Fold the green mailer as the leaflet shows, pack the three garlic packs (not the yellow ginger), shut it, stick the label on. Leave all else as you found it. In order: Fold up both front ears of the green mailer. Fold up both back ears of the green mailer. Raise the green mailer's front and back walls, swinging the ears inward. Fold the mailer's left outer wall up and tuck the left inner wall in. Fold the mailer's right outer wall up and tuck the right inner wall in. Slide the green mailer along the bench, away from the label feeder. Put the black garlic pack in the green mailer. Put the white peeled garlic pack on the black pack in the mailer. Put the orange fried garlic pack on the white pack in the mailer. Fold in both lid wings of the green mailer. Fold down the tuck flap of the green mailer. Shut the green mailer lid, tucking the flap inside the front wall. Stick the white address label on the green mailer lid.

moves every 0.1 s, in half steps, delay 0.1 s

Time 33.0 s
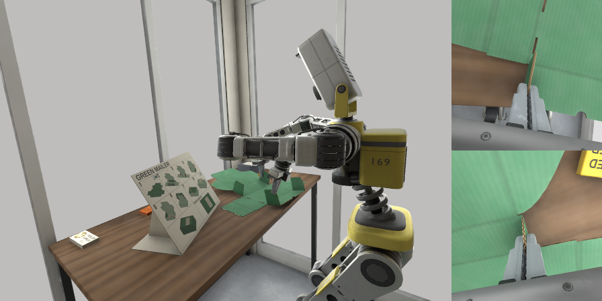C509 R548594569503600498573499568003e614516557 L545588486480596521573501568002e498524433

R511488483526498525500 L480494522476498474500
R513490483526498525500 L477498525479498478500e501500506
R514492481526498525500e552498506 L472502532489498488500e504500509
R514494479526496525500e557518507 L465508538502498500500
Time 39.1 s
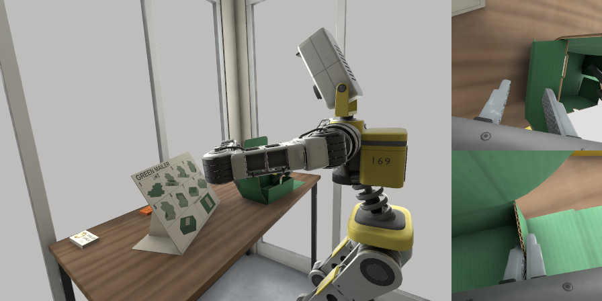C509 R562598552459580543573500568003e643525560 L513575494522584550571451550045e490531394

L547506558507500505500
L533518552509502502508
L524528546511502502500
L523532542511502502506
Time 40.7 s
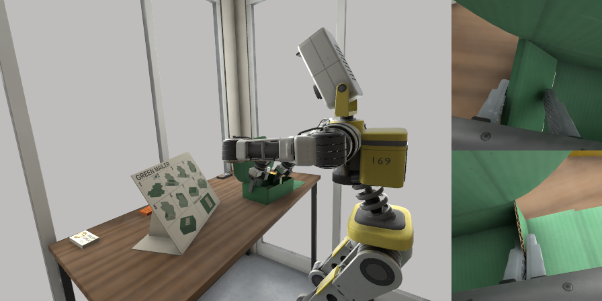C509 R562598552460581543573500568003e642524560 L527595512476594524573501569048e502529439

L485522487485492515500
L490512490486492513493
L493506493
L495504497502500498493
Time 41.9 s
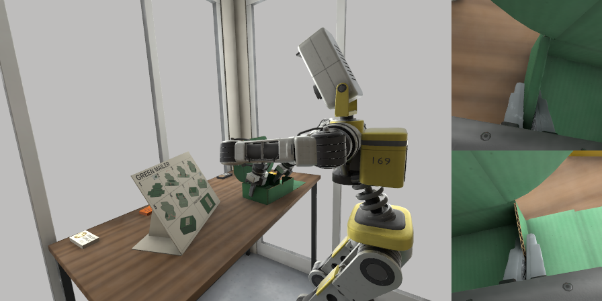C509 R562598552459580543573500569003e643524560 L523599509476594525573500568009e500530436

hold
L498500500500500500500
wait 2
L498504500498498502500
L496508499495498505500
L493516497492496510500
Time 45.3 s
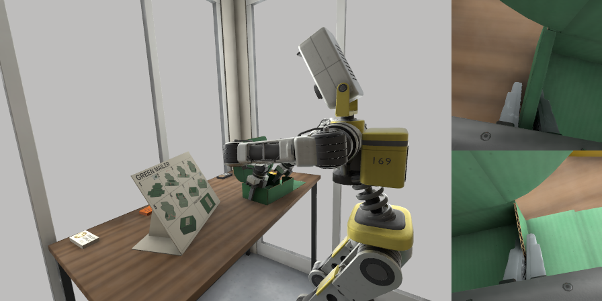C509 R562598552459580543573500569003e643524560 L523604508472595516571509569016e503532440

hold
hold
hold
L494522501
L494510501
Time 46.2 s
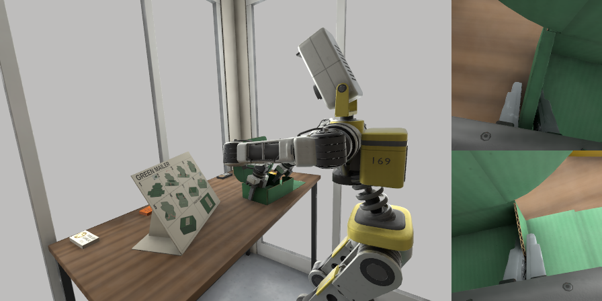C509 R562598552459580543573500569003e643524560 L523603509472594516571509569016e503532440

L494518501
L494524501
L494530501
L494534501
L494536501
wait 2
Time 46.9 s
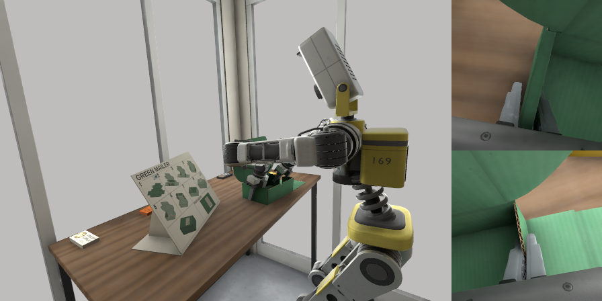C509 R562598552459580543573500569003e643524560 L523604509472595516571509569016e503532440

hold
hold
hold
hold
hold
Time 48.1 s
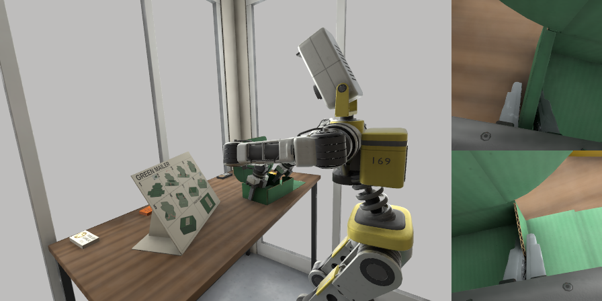C509 R562598552459580543573500569003e643524560 L523604508472595516571509569016e503532440

hold
R501504504500500498528 L497506505510502498506
R503494504 L497502507518506490500
R504478499498500498500 L497502505515506493506
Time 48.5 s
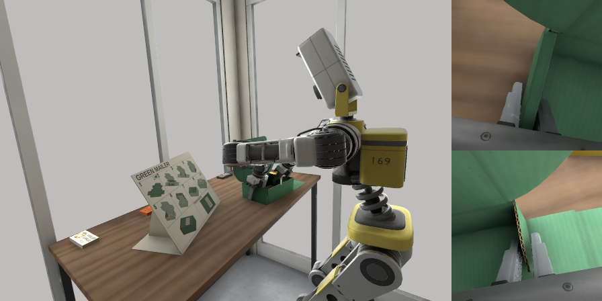C509 R562597552459581542573500569028e643524560 L523603509475595520572504569014e502532439

R509468492493500497500e516478497 L498504502508504498506
R518450490487498497500 L500506502502502502506
R529438490481494496496 L500506500500500502506
R544452507477494497500
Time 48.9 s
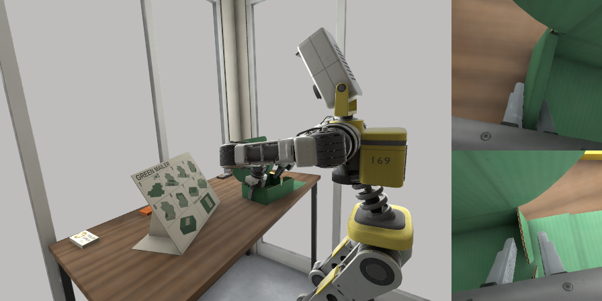C509 R565588550460584536572504570031e648521559 L522603510478594525574500568010e500533435

R559480531471492498496 L500506500502500502500
R570502551467492501500
R573510558468492503496 L500506500504500499500
R576514560468490503500 L500506500505498497500
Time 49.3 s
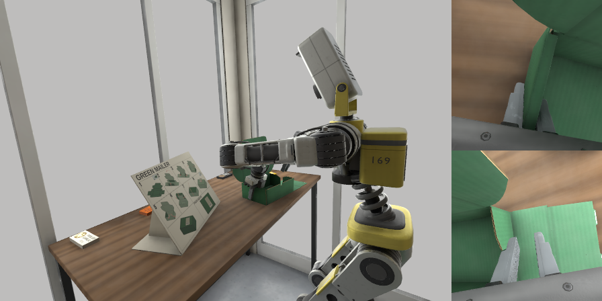C509 R578584558459590515568519571018e669523551 L522603510478594525574499567010e500533435

R578516560468490503496 L500506500507498496500
R578516560467490501500 L500506500507500496500
R571520557470490502496 L500506500507500494500
R554538544475492505500 L500506500507500496500
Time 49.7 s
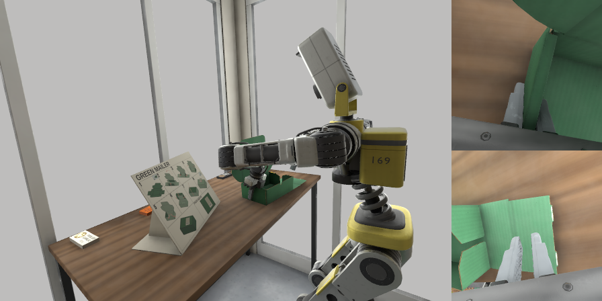C509 R595587571457590490563537568010e681527543 L522603509481594528573494568010e499533433

R537556529481494506497 L500506500505500497506
R517562515489496506500
R505558503495498505497
R500544498
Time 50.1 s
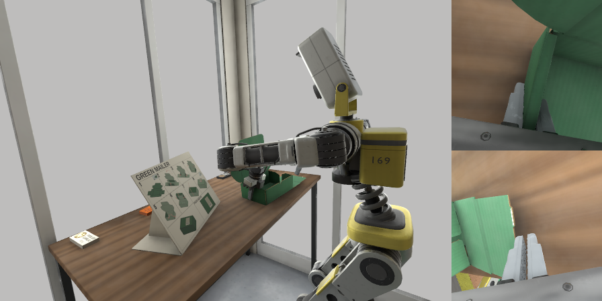C509 R602598576453586478558549565000e679527544 L522603509484594530573491567010e498534431

R498526498 L502506502
R498512500
hold
hold
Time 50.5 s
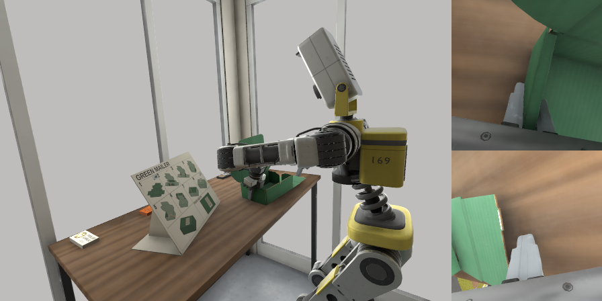C509 R602603576453585477558549565000e677527546 L522603509484594530573491567009e498534431

hold
R487496488 L502506502502498502504
R478490480
R480480482
R485468487
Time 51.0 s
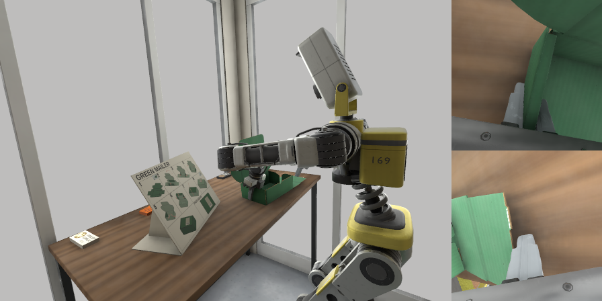C509 R599602574453585477558549565000e677527546 L522603509483594529573492567009e498534431

R487456486 L502506502502500502500
R482448481 L502506502500500502500
R477444476 L503506504501500504500
R470444472500498500512 L503506504499500504500
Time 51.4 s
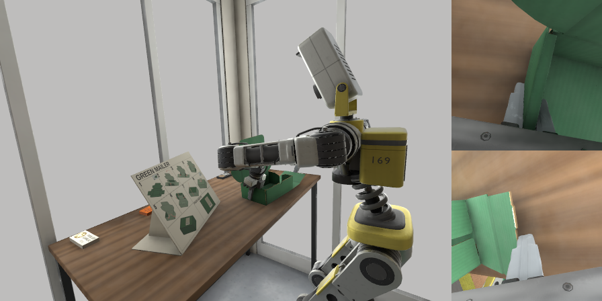C509 R596592571453585478558549565000e680527544 L522603509482594528573494568009e499533433

R462438465501498504500 L503506504499500504500
R453436459503500505530 L503506504499500504500
R448446454505500505500 L503506504499500504500e507494515
R443460451507498507515 L503506504499500504500
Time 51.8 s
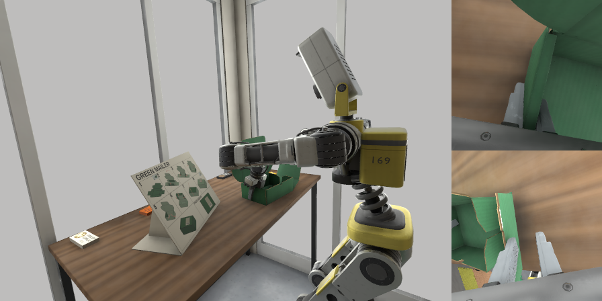C509 R589580565451585479557549566030e680526544 L522603509479594526574498568009e499533434

R438476447507498507500
R436490446506500507510
R440506455504500507500
R447518470504498509508
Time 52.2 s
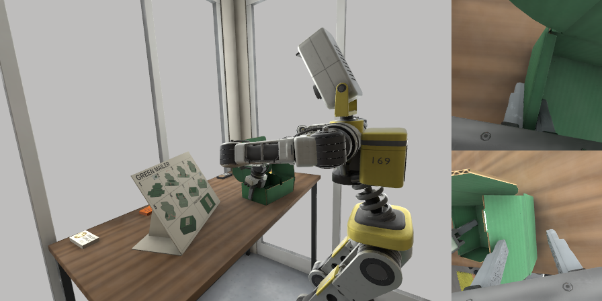C509 R576574553448584484555548569055e675525547 L522603509478594525574500567009e500532436

R454528477502498512500
R459532480502498512506
R466538472508502500500e461490520 Le500502502
R474538462514508487500 L502506502
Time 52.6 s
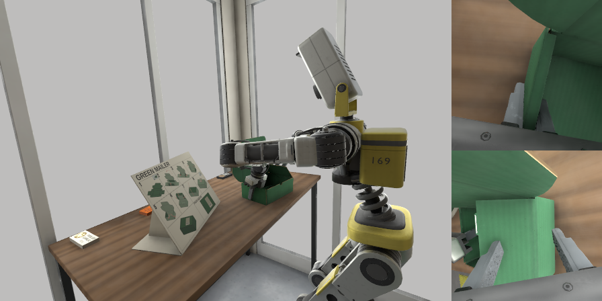C509 R566579548442580485550550571069e669524551 L522603509477594524574500568009e500532436

R482530471525512472500
R488524492533518463497
R489518506539520459500
R492516512537520462494
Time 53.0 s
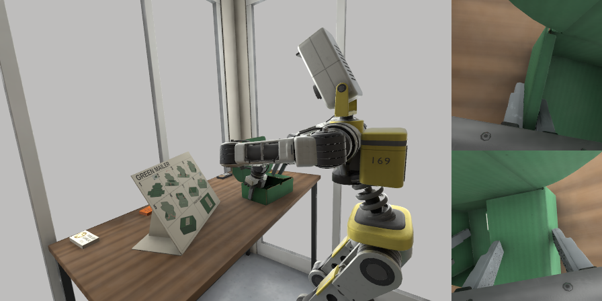C509 R561586542456590503563528572066e654520557 L522603509478594524574500568009e500531436

R496524511525514474500e414478508
R498532509514508487493e452494504
R504540511
R508544509502502498493
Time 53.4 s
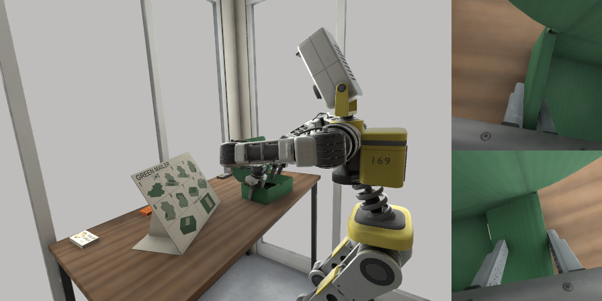C509 R560590544476594525573500568054e635516560 L522603509477594524573500568009e500531436

R515540513505504493500
R517534515510506488500
R515522513513508483500
R510512510513508485493
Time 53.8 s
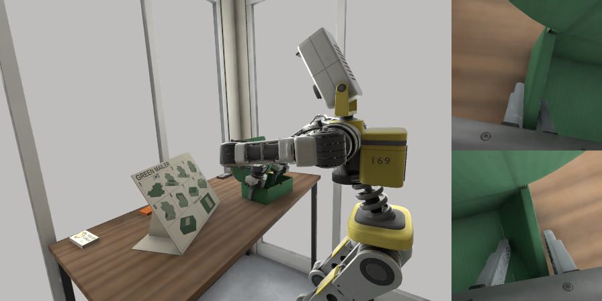C509 R563598547481594530575494566047e632519560 L522603509477594524573500568009e500531436

R507506507507504493500
R505504505498498500493
R505502505493496506500
R506502507491496508493
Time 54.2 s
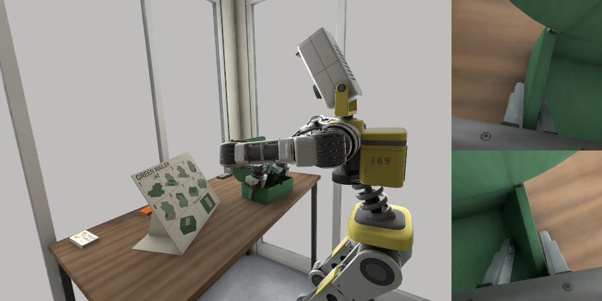C509 R564599548487593535576487564036e629519560 L522603510478594525574500568009e500531436

R506500507491496508500
R506500507493496507493
R503500505495496507500
R503502505495498505493
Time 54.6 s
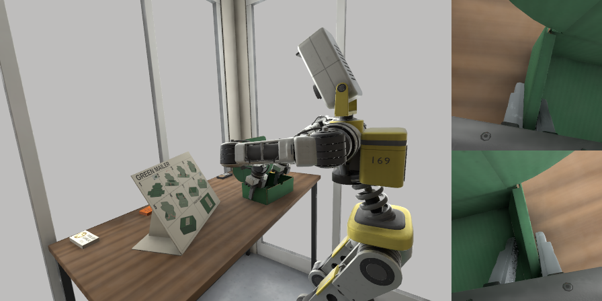C509 R564599548479594528574497567025e637520560 L523603510478594525574499568009e500532436

hold
R503502505500500498493
R503502504502500498500
R503502504502500498493
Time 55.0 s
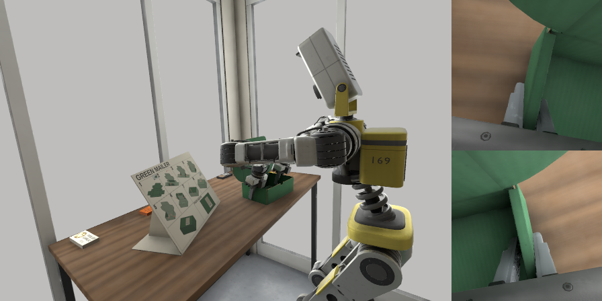C509 R565599548476594524574501568017e640521560 L523603510478594525574500568009e500532436

hold
hold
R500502502502500498495
R500502502502500498495
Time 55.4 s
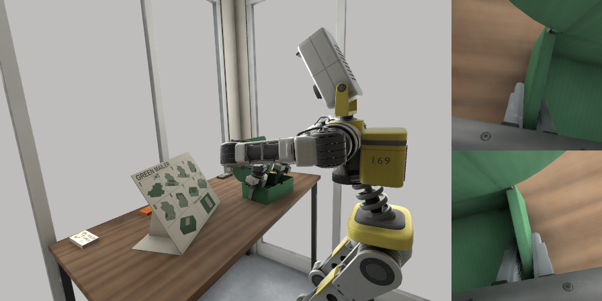C509 R565599549476594524574501568014e640521560 L523603510478594525574500568009e500532436

hold
R500502500502500500496
hold
R500506500504500497500
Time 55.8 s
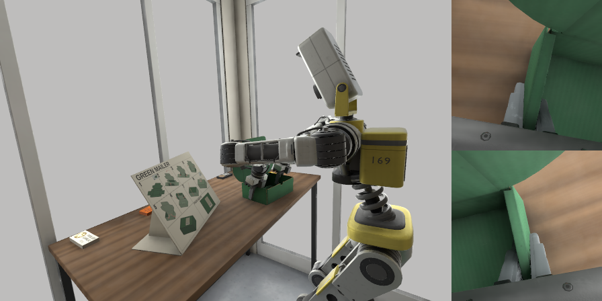C509 R565599549476594525574500568009e640521560 L523603510478594525574500568009e500532436

R502510502505502493500e478496501
R505518503508504490500e467498501
R507528505512506487500e462504502
R507536505510506488500e459510500
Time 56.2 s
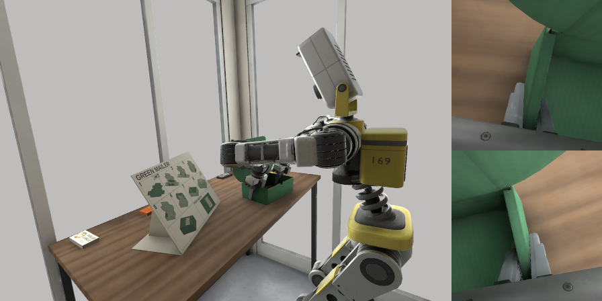C509 R565599549479594529574496567011e637520560 L523603510478594525574500568009e500532436

R509544502506506489497
R509548502
R507544503504504491497
R507542503
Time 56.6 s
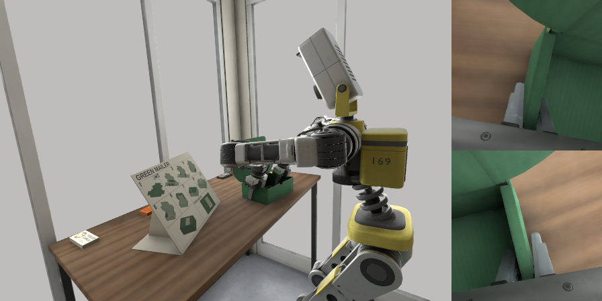C509 R565603549482593531575492566015e634521560 L523603510478594525574500568009e500532436

R505540503505504495509
hold
R502532508
R502522508
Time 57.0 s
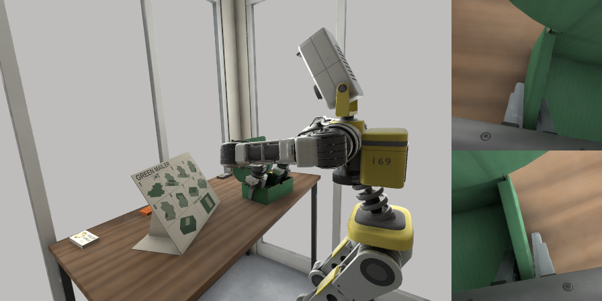C509 R566604549486595529575491566016e633521560 L523603510478594525574500568009e500532436

R502510508
R502508508
hold
hold
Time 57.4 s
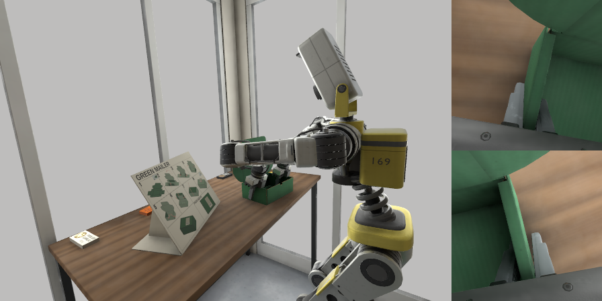C509 R566604549486595529575491566016e633521560 L523603510478594525574500568009e500532436

L498506500500500502510
L498506500500500502505
R501510506
L498506500
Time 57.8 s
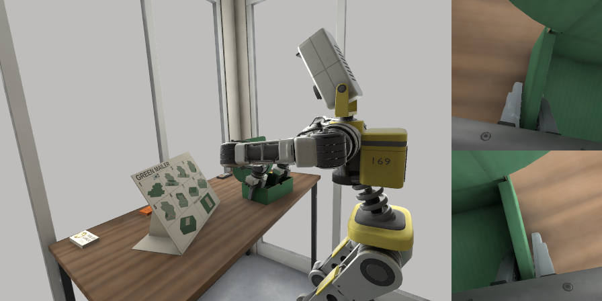C509 R566604549486595529575491566016e633521560 L523603509477594525574500568014e500532436

L498504500502500500521
L500488498
L501464496
L505428495500500502500
